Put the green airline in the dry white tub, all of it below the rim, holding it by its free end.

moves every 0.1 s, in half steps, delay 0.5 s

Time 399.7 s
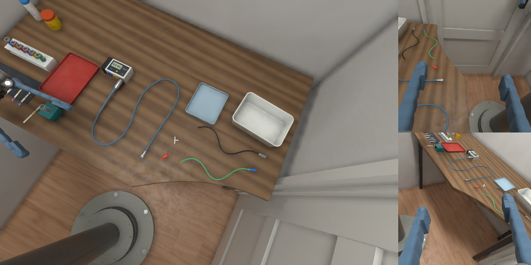C573 R487618177469543585576457549124e454634074 L417620285571548449440503420124e321651297

hold
L515506496501500506500
L536518491502498514500
L564530482506494526500
L590542476509490533500
L608550471512486535500e586440600
L617554470513482534500e607440595
L620556472514478529500e624450577
L620558475513474526481e635464555
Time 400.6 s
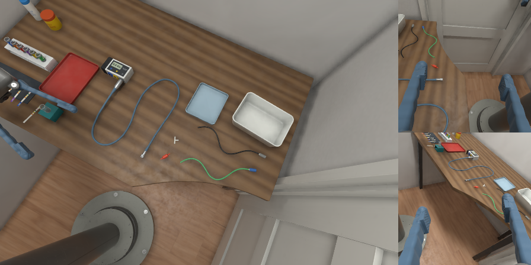C573 R487618177469543585576457549124e454634074 L421621284569552450441501419124e322650299

L619560476512472521500e642482531
L618562478512468518462e644498508
L617566480512464514500e633496498
L618570482512460511460e623486496
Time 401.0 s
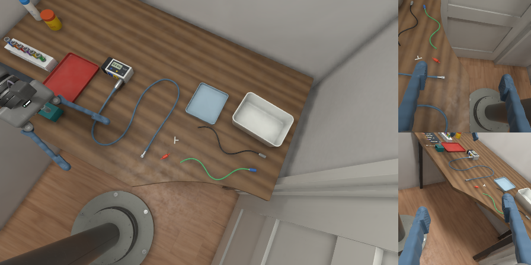C573 R487618177469543585576457549124e454634074 L439630279560569458447494415124e335641316

L612574486511458508460e609476498
L605576490510456507482e597464502
L594578495508456503479e587434515
L583580500506456499500e585402525
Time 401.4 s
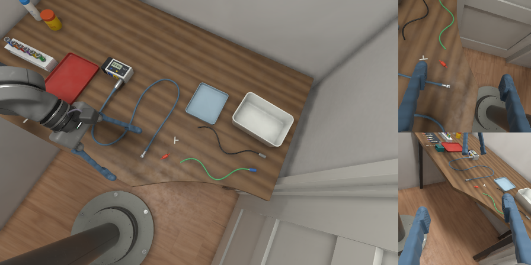C573 R487618177469543585576457549124e454634074 L459641275555579473463494407119e359636323

L574582506504454498478e586378527
L564584510502454497500e592368516
L553584518501454496500e599368499
L544584524500454493500e600374482
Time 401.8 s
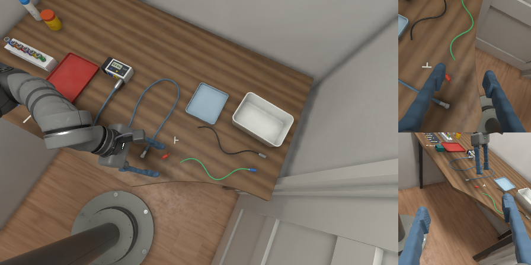C573 R487618177469543585576457549124e454634074 L478654273554584492487499401061e379632323

L533576526500458493500e592392470
L523562523499468494500e576420465
L515542518498478496500e552448471
L508522510e529472484
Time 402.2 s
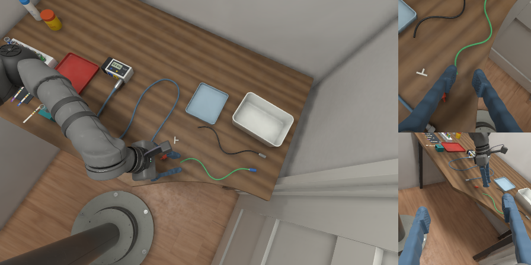C573 R487618177469543585576457549124e454634074 L491668273554584509514502401028e394614326

L502508504500494500500
L499502502500498500500
L500500500
hold
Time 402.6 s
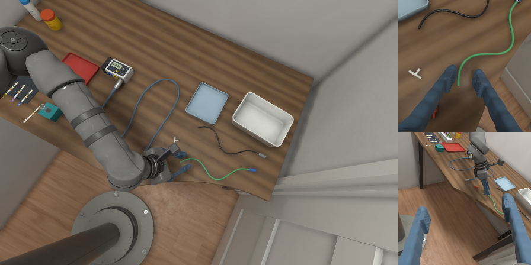C573 R487618177469543585576457549124e454634074 L497681277554581522536501407028e410596322

hold
L500502503
L500504507
L500506510
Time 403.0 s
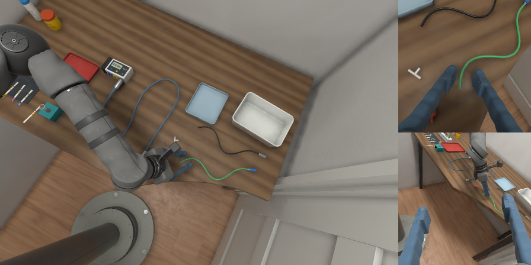C573 R487618177469543585576457549124e454634074 L497682278554581524540500408028e414592320

L500508510
L500510507
L499512504e505498496
L500512503e509494494
L500512500e510492492
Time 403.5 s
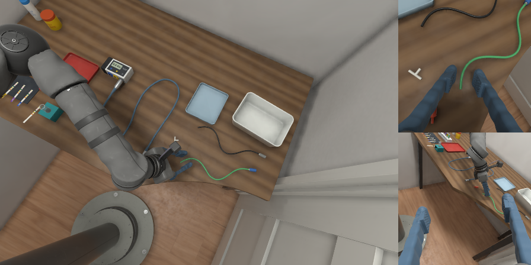C573 R487618177469543585576457549124e454634074 L497683279554581523540500408028e414593320

L500514500e510496492
L500516500e510496492
L500516500e510496492
L500500500e499502502
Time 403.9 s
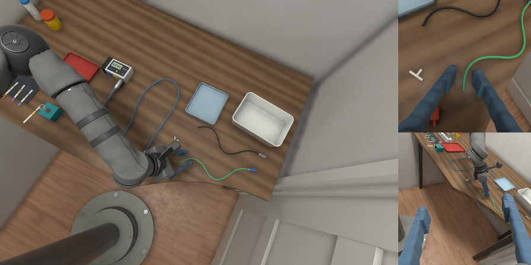C573 R487618177469543585576457549124e454634074 L497685280554581523540500408028e413593320

hold
hold
hold
hold
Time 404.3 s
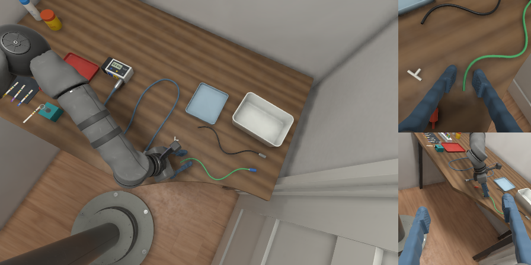C573 R487618177469543585576457549124e454634074 L497686280554581524540500408028e415592320

hold
L500502500
L500506500500498500472
hold
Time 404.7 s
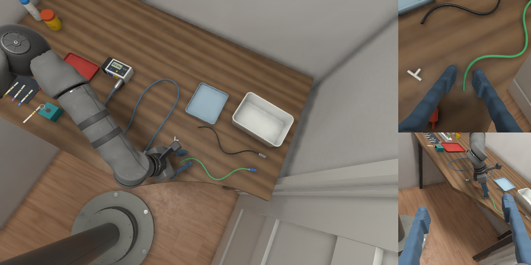C573 R487618177469543585576457549124e454634074 L497686280554581523540500408028e415592320

hold
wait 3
L500500500
L502490501
L503478500
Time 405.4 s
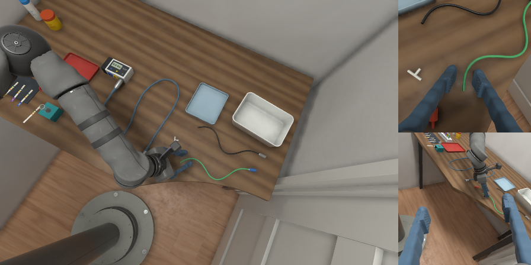C573 R487618177469543585576457549124e454634074 L497686280554581524541500409026e415592320

L506460499
L511448498e502460501
L517438497
L521440495
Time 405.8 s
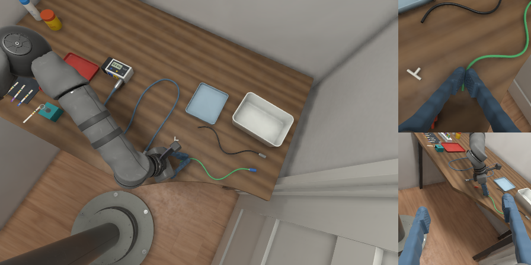C573 R487618177469543585576457549124e454634074 L497687280554581524541500409000e415593319

L517458497
hold
L503494500
hold
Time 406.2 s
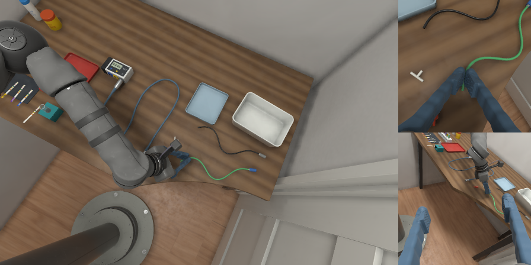C573 R487618177469543585576457549124e454634074 L498681280554581524541500409000e415589320

hold
hold
hold
hold
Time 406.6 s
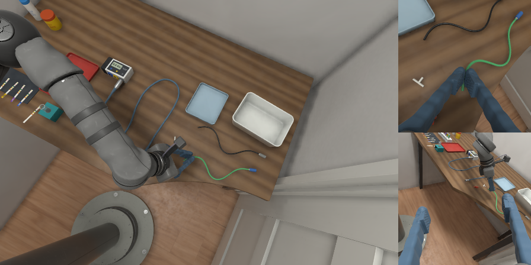C573 R487618177469543585576457549124e454634074 L501673279553581524541500409000e415584319

L511478498501502498500
L525454496503504500500
L544432489504506498500
L558424484506506499500
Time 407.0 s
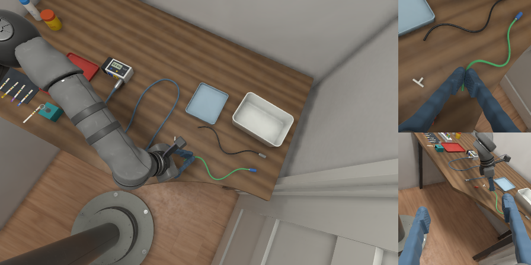C573 R487618177469543585576457549124e454634074 L501673279554581524541500409000e415584319

L575416480507506497500e536452462
L591412478508506496500e545452453
L599408477508508496500e547454447
L602406476508508496500e546458445
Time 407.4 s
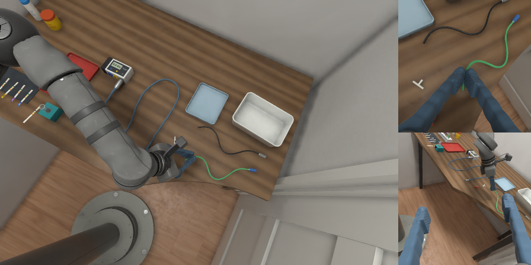C573 R487618177469543585576457549124e454634074 L503669279554580524539501408000e416580318

L602404474508508496500
L602402474506508495500
L602402474506508495500
L599404477506506495500
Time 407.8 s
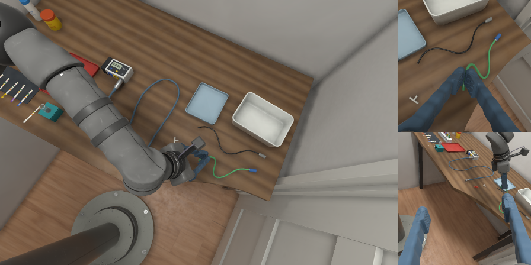C573 R487618177469543585576457549124e454634074 L517654276557579525536504407000e423572311

L591408478506506495500
L579410482508508496500
L559412493508508496500
L544414504509508494500
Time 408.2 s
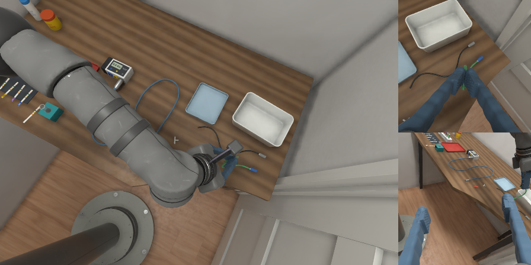C573 R487618177469543585576457549124e454634074 L532640272559577526532507406000e429568303

L525412520507508493500
L510410534506508495500
L501416547506506495500
L499426558508506496500
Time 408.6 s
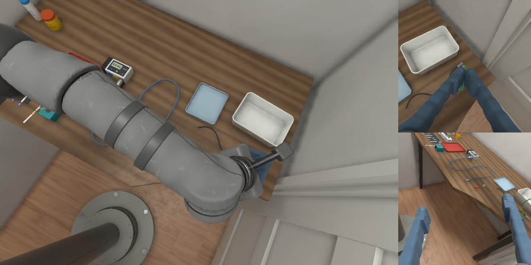C573 R487618177469543585576457549124e454634074 L548624268561575526529510405000e436563292

L498448569508506496500
L497466581508508496500
L496486593506508495500
L498494601506508495500
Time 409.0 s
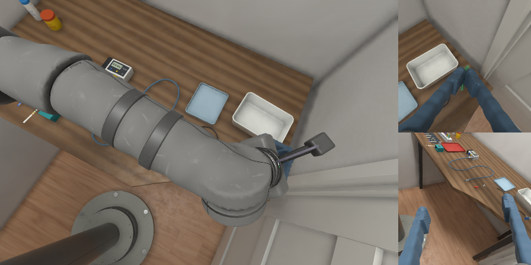C573 R487618177469543585576457549124e454634074 L554609271565572526524513404000e436558289

L498498601508508496500
L498500594508506496500
L496500583508506496500
L497500571508506496500
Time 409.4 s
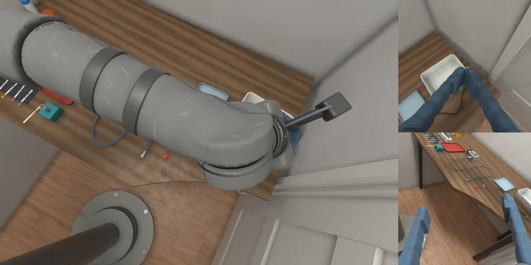C573 R487618177469543585576457549124e454634074 L553598284568569527520518404000e430555297

L496500561508508496500
L497500549507508497500
L498500538505506496500
L499498529504504498500
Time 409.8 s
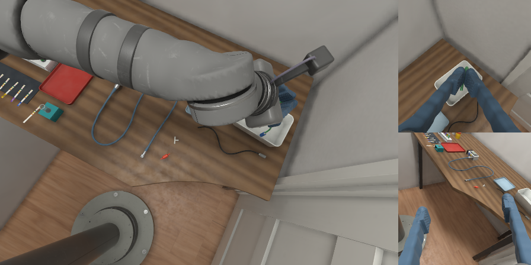C573 R487618177469543585576457549124e454634074 L553598300571566526516521404000e425558304

hold
hold
L500500503
hold
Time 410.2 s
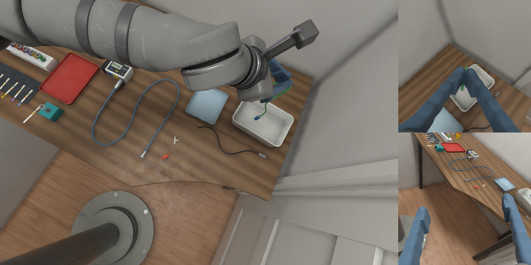C573 R487618177469543585576457549124e454634074 L552598310573563526513525404000e423560308

hold
hold
hold
hold
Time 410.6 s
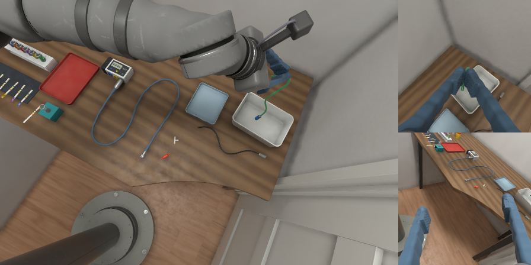C573 R487618177469543585576457549124e454634074 L552598313574562526511526404000e422560310

hold
L494512484500498497500
L490528466498494496500
L484546447496490495500
